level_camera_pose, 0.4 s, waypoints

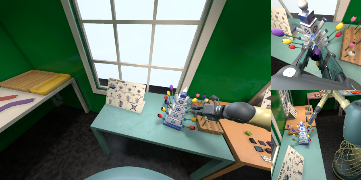R 397 484 406, -18 73 66, 93 33 -12, 27. Base. Camera 792, 0 61 79, 100 0 0
R599621351482573566593533488027 B500500500

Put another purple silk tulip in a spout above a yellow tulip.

R599622352482573566593533488025
